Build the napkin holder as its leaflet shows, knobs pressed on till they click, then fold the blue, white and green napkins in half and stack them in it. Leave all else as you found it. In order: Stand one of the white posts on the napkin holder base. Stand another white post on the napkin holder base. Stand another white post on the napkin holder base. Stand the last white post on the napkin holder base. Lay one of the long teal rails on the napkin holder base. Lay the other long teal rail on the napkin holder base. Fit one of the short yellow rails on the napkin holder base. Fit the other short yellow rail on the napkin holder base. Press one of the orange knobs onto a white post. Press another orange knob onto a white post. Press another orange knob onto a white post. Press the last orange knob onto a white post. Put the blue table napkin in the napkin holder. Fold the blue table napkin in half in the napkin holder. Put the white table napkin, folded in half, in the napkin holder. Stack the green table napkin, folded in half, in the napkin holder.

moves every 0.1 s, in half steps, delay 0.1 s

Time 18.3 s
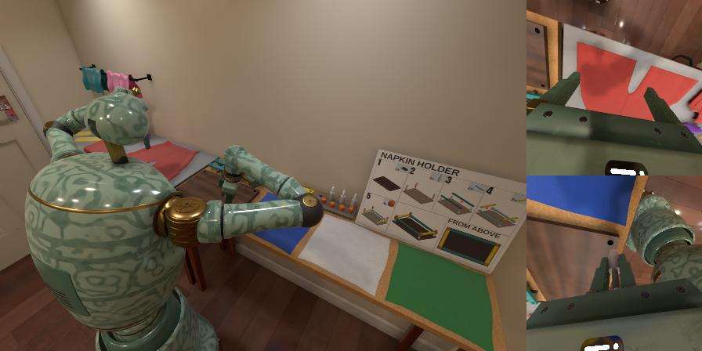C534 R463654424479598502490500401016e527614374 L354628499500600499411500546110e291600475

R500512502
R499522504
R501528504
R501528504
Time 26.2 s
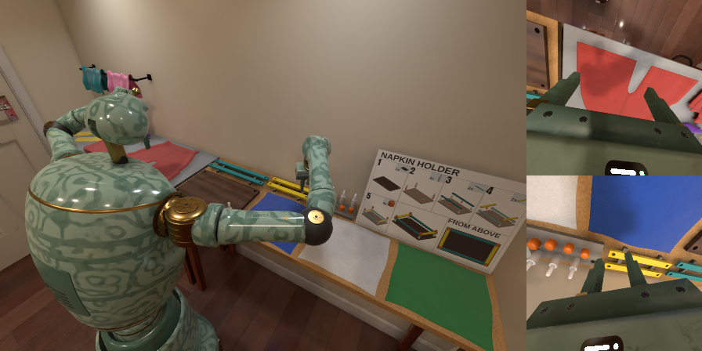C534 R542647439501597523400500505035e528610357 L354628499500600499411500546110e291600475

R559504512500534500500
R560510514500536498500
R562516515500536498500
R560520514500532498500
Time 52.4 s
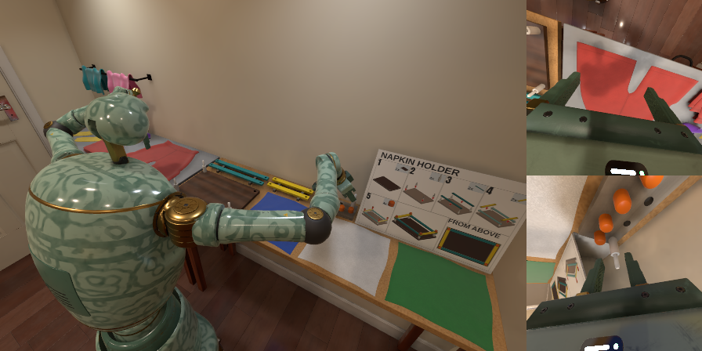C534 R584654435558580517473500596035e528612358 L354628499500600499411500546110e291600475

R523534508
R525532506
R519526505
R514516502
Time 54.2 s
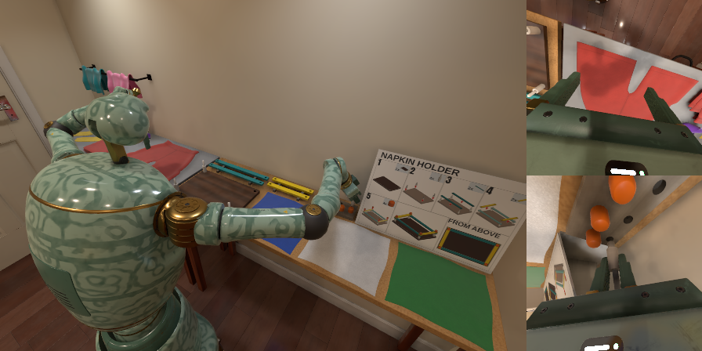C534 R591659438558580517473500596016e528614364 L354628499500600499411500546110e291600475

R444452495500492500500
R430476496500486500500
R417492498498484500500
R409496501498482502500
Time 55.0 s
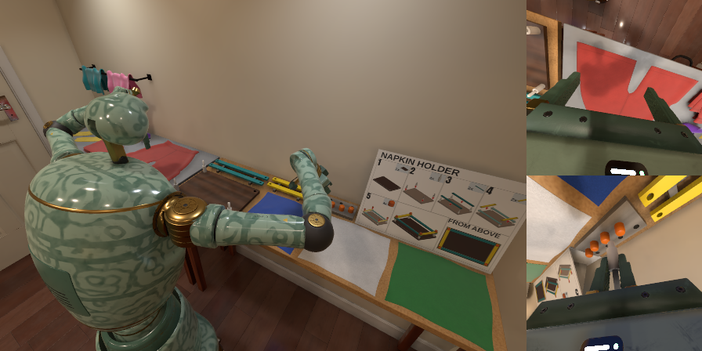C534 R557649439553580529453500588016e527610351 L354628499500600499411500546110e291600475

R413504524500480500500
R413504524500480502500
R411504524500480502500
R413506526500480500500
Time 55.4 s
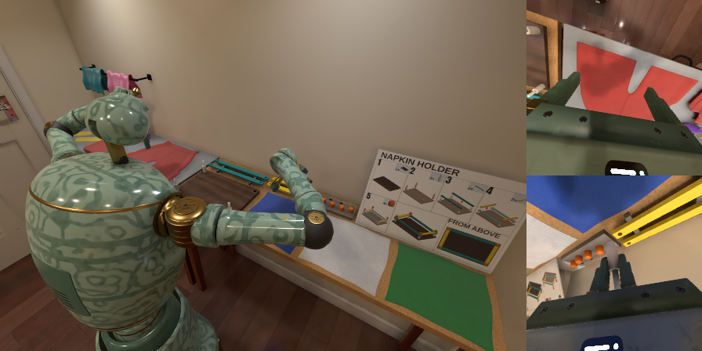C534 R541650444549580535441500581016e528610353 L354628499500600499411500546110e291600475

R414506530500480500500
R414506530500482500500
R414508530500482500500
R415508532500480502500e495496554
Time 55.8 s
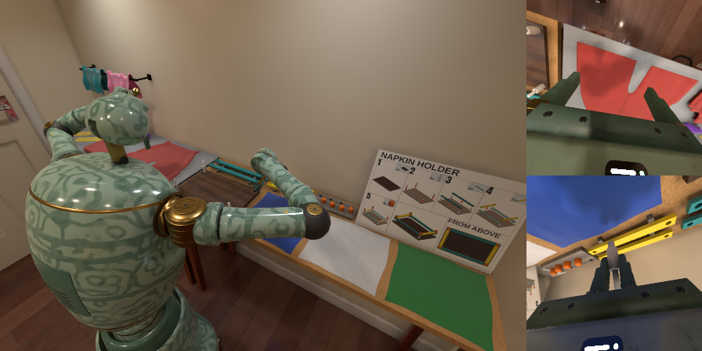C534 R519651451543579543429500571016e528611361 L354628499500600499411500546110e291600475

R417508535500480502500
R419508535500480500500
R419512535500482500500
R423514536500484500500
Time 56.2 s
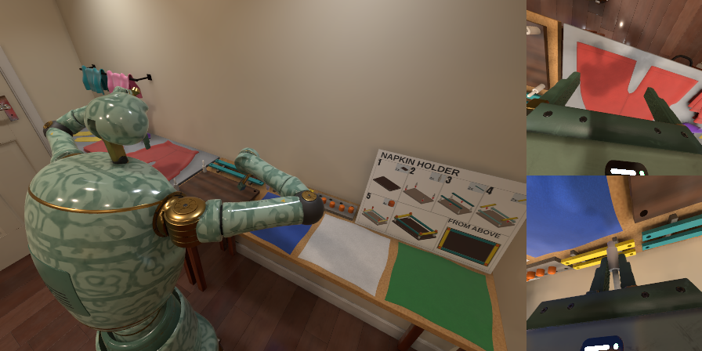C534 R503653458537580548420500561016e527611374 L354628499500600499411500546110e291600475

R438512530500486500500
R456508521500490500500
R476504510
hold
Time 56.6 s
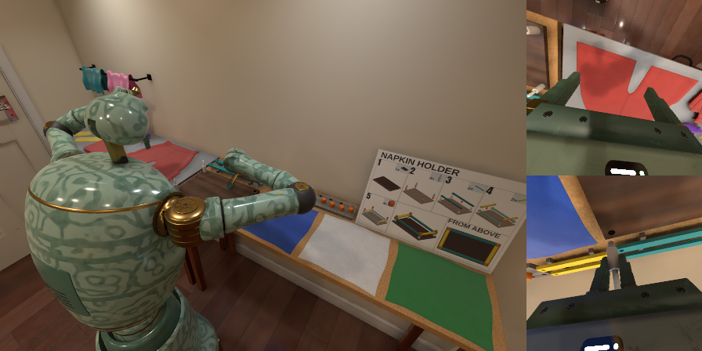C534 R489656465531580551415500552016e524612386 L354628499500600499411500546110e291600475

hold
hold
hold
R500508498
R502516498
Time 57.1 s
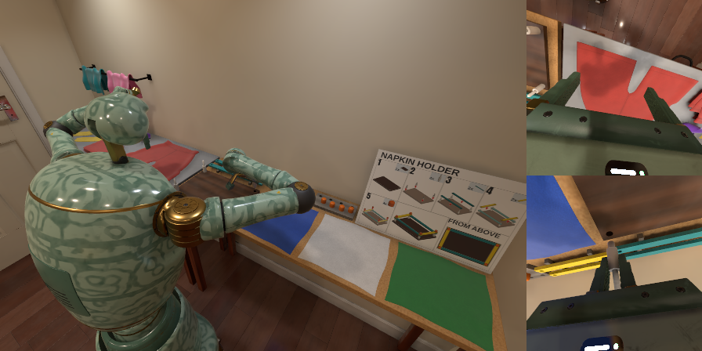C534 R488656465531580551414500552016e523613387 L354628499500600499411500546110e291600475

R502516500
R500514500
R498512498
R500512498
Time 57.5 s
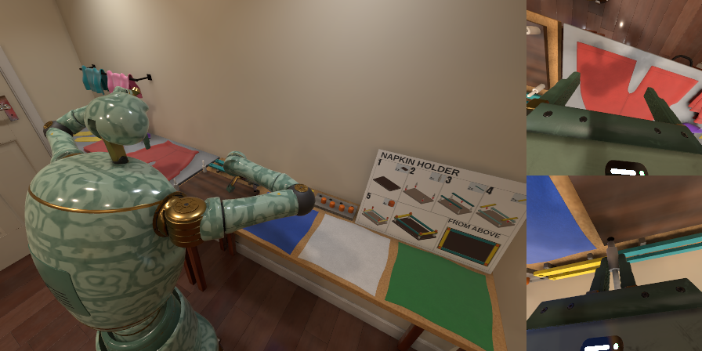C534 R489660465531580551414500552016e523615386 L354628499500600499411500546110e291600475

R500514498
R500514500
R500516500
R500514500
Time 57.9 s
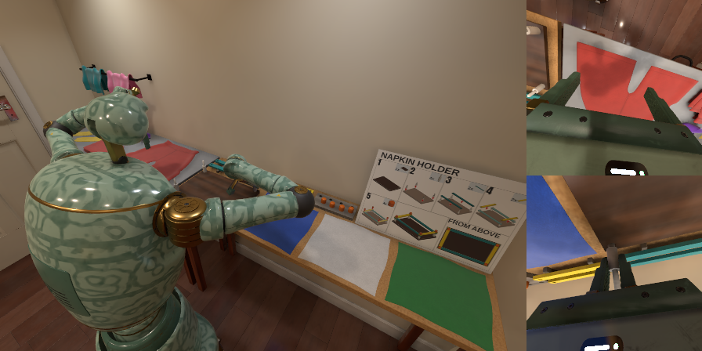C534 R489663465531580551414500552016e523617386 L354628499500600499411500546110e291600475

R500510498
R500508498
hold
hold
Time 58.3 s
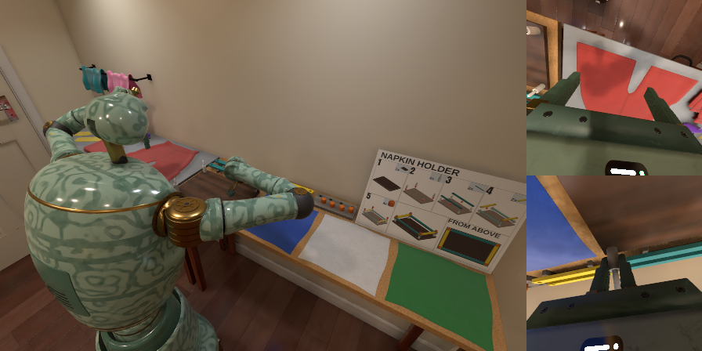C534 R489664465532579552414500552016e523618386 L354628499500600499411500546110e291600475

R500506498498498502520
R500502498
R500498500500500500500
R498490498
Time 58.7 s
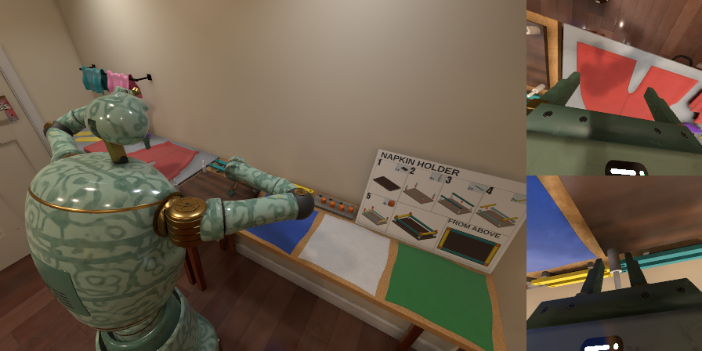C534 R489665465531580551414500551036e523618386 L354628499500600499411500546110e291600475

R494482489
R488470478
R479456466
R476450462
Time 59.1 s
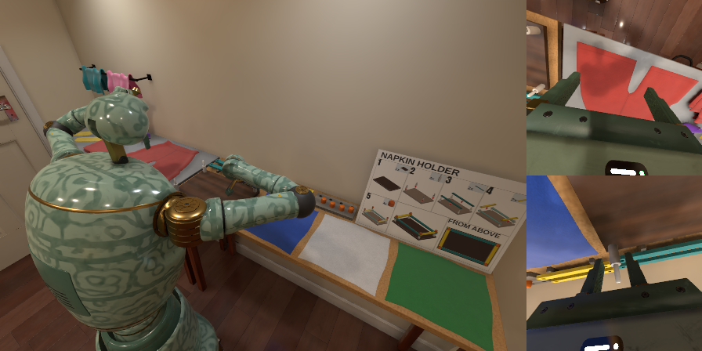C534 R487660462531580552414500551036e524616385 L354628499500600499411500546110e291600475

R484468475
hold
hold
hold
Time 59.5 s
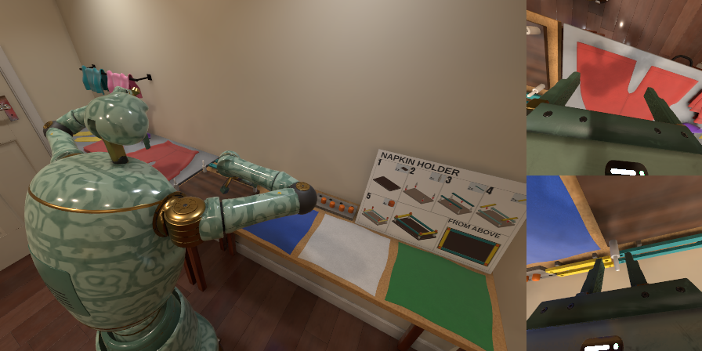C534 R484654457531580552414500551036e524611385 L354628499500600499411500546110e291600475

R496492499498494502500
R491484503493486503500
R489478506489478502500
R485476508487472504500
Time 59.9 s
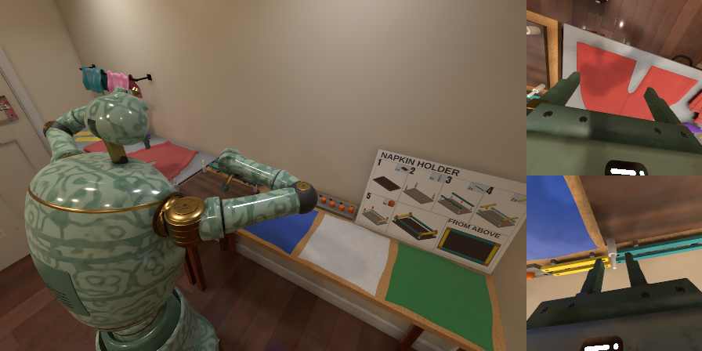C534 R483652458526582551411501545036e524610384 L354628499500600499411500546110e291600475

R484476510487470506500
R486478510487470506500
R486482510487470504500
R486486512487470504500
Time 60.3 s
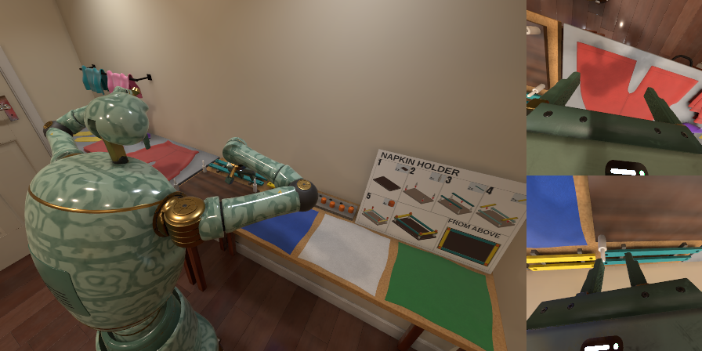C534 R480648460512588546403501523036e524608384 L354628499500600499411500546110e291600475

R487492514486470502500
R489498514488470498500
R491500517488470496500
R495502519487470496500
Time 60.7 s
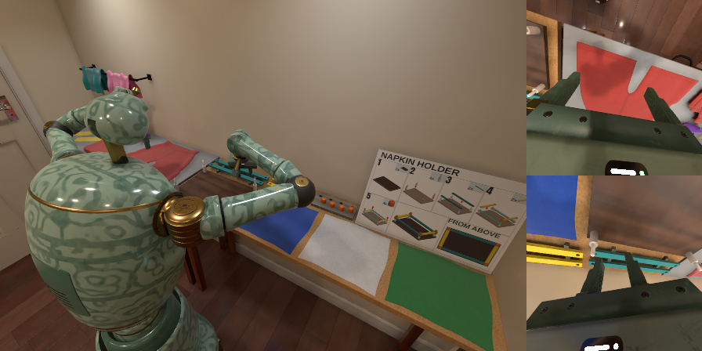C534 R477646464502592539400502500036e523608388 L354628499500600499411500546110e291600475

R496500524487470496500
R494500525488470496500
R495500528489470494500
R499502528489470494500
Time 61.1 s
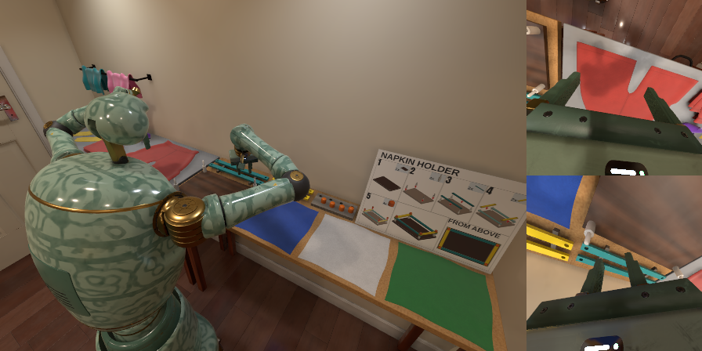C534 R476647469497596529403504476036e520608395 L354628499500600499411500546110e291600475

R501500529489470494500
R501500529488470496500
R501500529488470496500
R501502529489470494500
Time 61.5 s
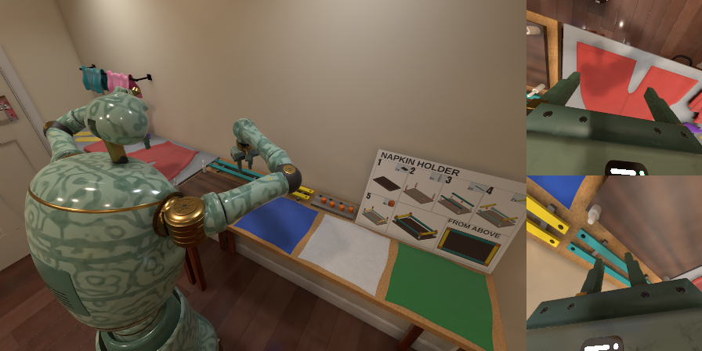C534 R476647475494598520410504456036e515608403 L354628499500600499411500546110e291600475

R502502527489470494500
R504502525489470494500
R505502521489470494500
R505506519491470494500
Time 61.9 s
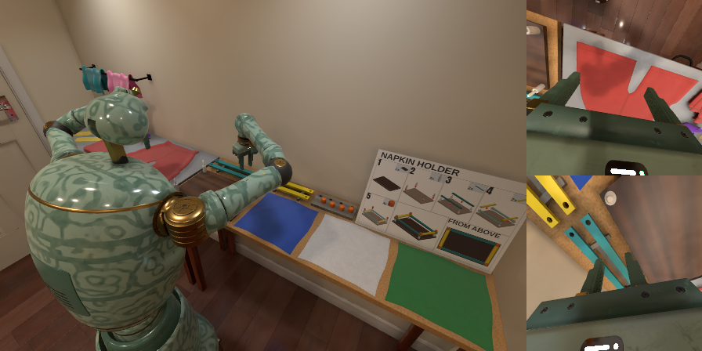C534 R477648482495600508425501434036e509607412 L354628499500600499411500546110e291600475

R505520517493470493500
R506536515493470493500
R506538513497476493500
R505530509499484496500
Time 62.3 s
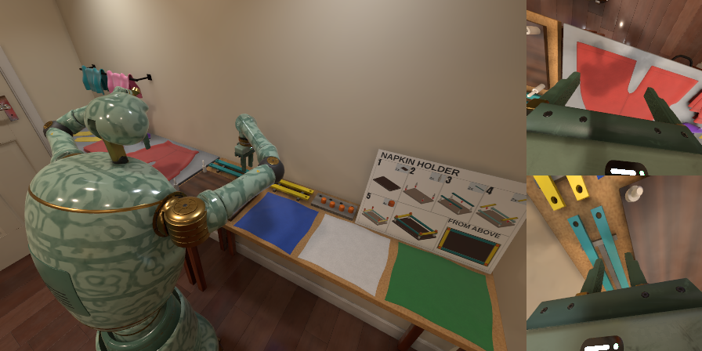C534 R478654486498600500443499418036e503609418 L354628499500600499411500546110e291600475

R504516503500492498500
R500504498500496498500
R500498498
hold
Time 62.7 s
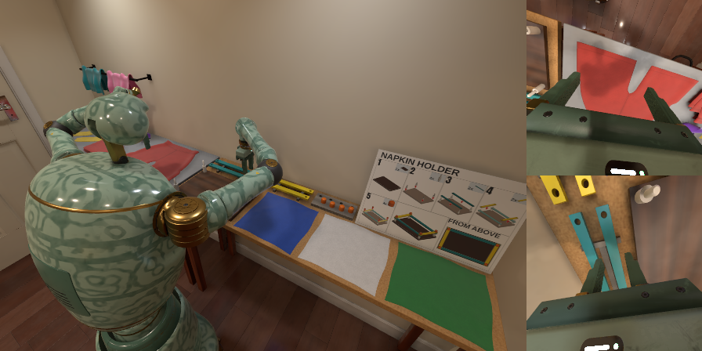C534 R479657486500600500448500415036e502612419 L354628499500600499411500546110e291600475

R500500500
R500508500
R498516502500500500497
R497526504
R497534504
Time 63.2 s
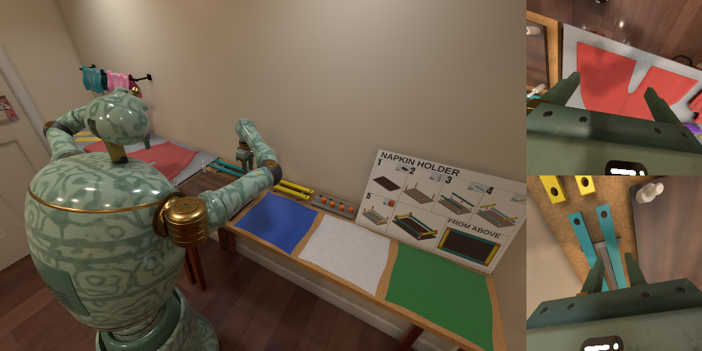C534 R479659487500600500448500415033e501613419 L354628499500600499411500546110e291600475

R498538502
R500536500
R500530500
R498522498
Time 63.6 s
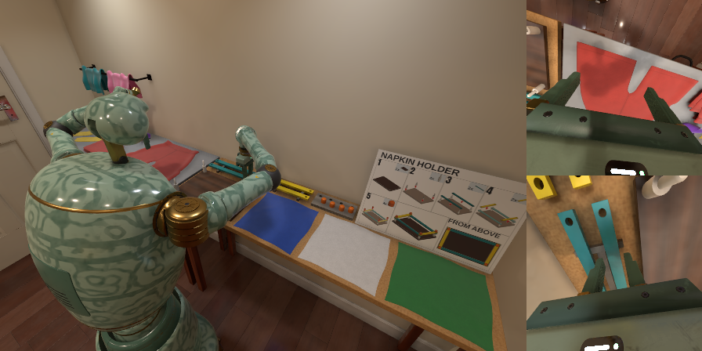C534 R479667487500600500448500415033e501619419 L354628499500600499411500546110e291600475

hold
hold
hold
R500500500500500500467
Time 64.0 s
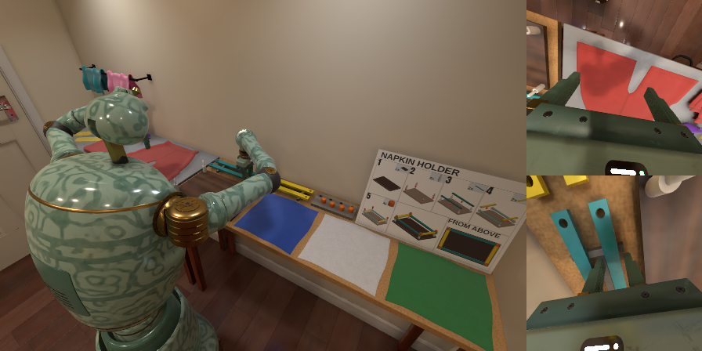C534 R478670487500600500448500415033e501620419 L354628499500600499411500546110e291600475

hold
hold
hold
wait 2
R500484498
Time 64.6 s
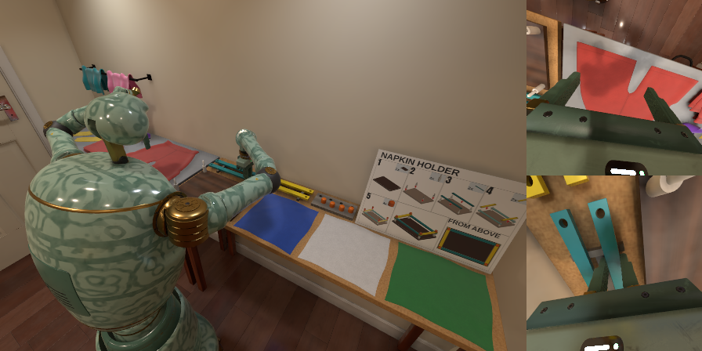C534 R478670487500600500448500415021e500620419 L354628499500600499411500546110e291600475

R500468498
R498452498
R498442498
R499434496
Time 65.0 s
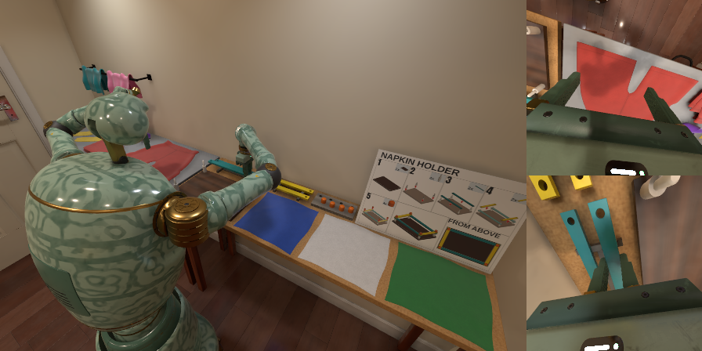C534 R478662487500600500448500415021e501617419 L354628499500600499411500546110e291600475

R497434491
R493446481
R489462468
R484478453
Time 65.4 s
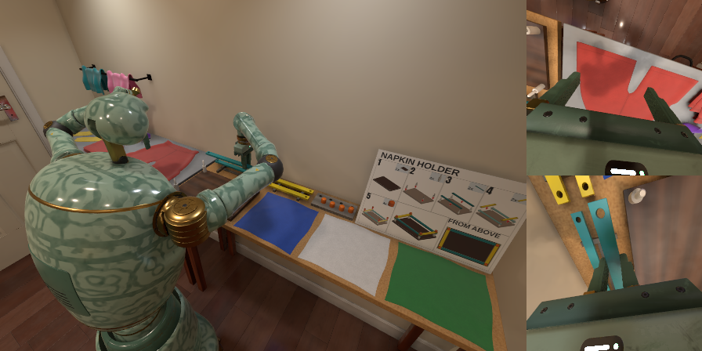C534 R478651485500600500448500415021e502608418 L354628499500600499411500546110e291600475

R481492444
R482504452
R483508467
R489506484
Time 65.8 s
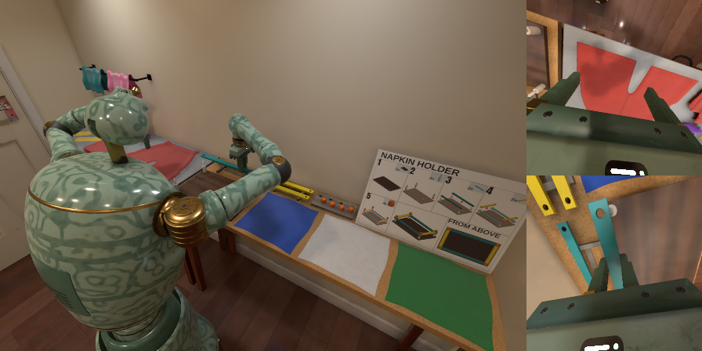C534 R474649474500600500448500415021e508606412 L354628499500600499411500546110e291600475

hold
hold
R499504496
R497508495
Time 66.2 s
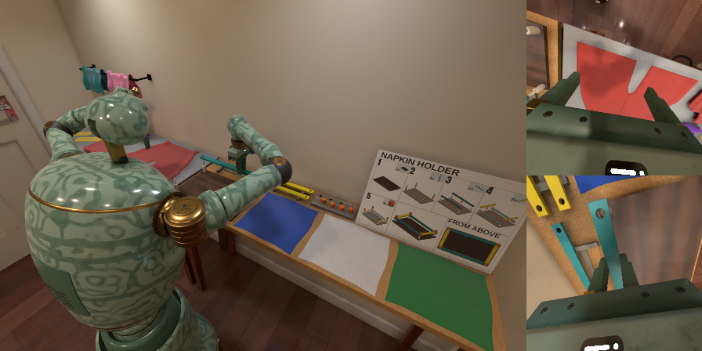C534 R473649473500600500448500415021e509606412 L354628499500600499411500546110e291600475

R498508498
R500508500
R500510500
R500512498
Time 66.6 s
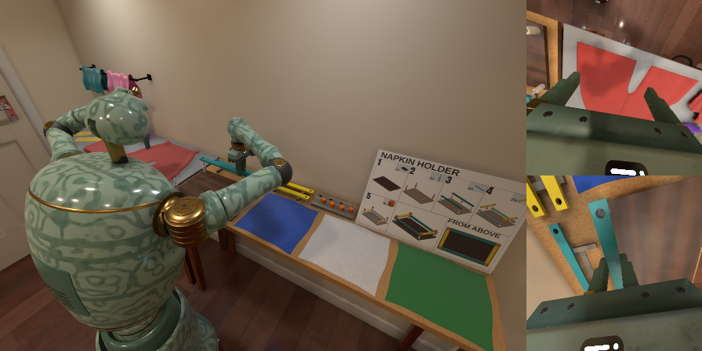C534 R473652473500600500448500415021e509607411 L354628499500600499411500546110e291600475

R498514498
R498516500
R500516500
R500518498
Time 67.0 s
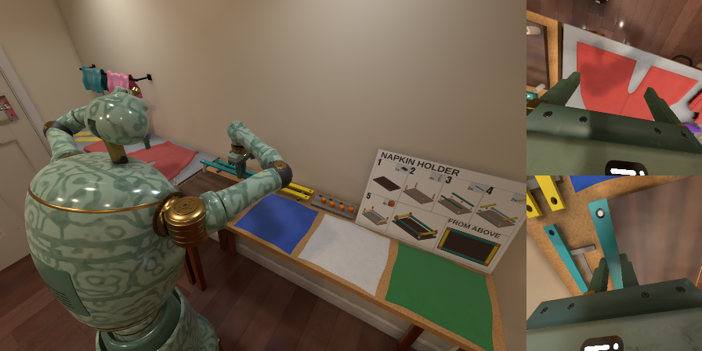C534 R472655473500600500448500415021e509610411 L354628499500600499411500546110e291600475

R500516498
R500514500
R498512500
R498508500
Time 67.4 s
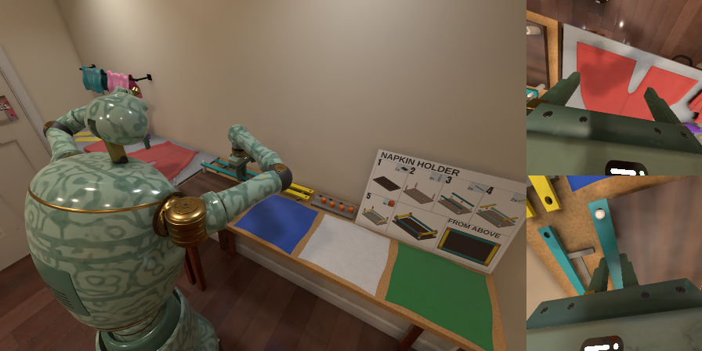C534 R473659473500600500448500415021e509612411 L354628499500600499411500546110e291600475

R500504498
hold
R500502498500502500500
hold
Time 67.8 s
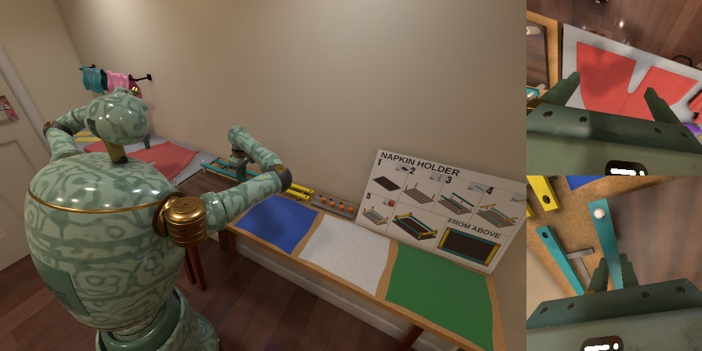C534 R472660473500600500448500415021e509613411 L354628499500600499411500546110e291600475

hold
R500500498500500500521
hold
hold
R500496500
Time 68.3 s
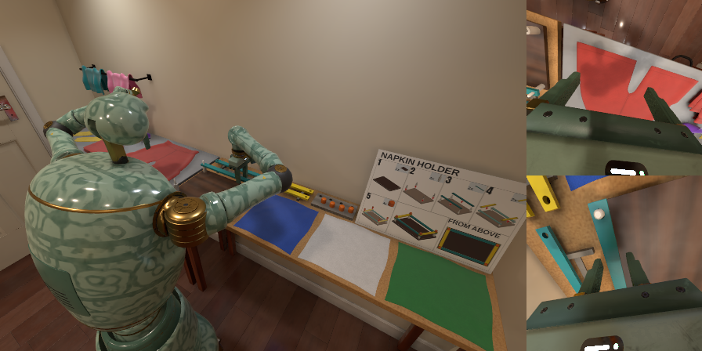C534 R473660473500600500448500415040e509613411 L354628499500600499411500546110e291600475

R498486500
R498474498
R502466500
R503464505
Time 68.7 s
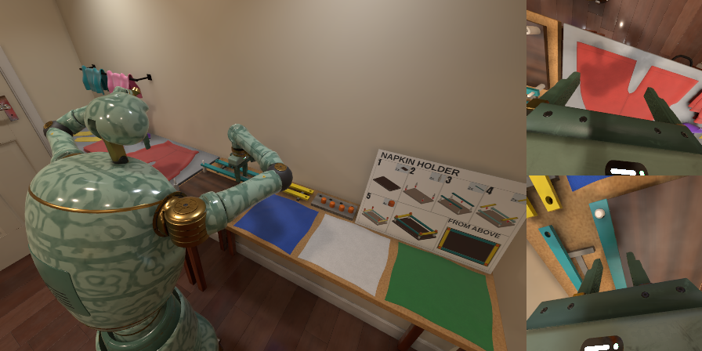C534 R472657473500600500447500415042e509611411 L354628499500600499411500546110e291600475

R501476504
hold
hold
R507498509
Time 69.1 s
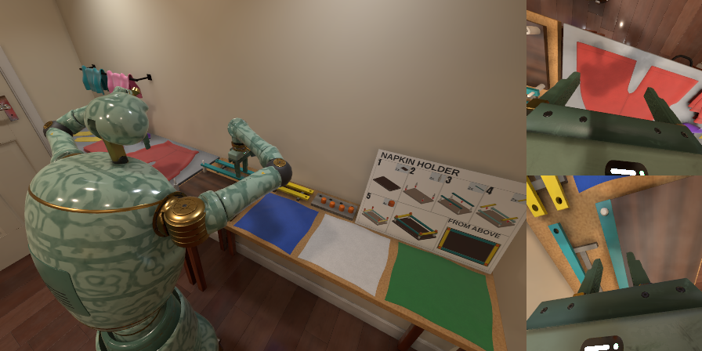C534 R473652474500600500447500415042e509608412 L354628499500600499411500546110e291600475

R512498522
R518498537
R523498546
R524500551
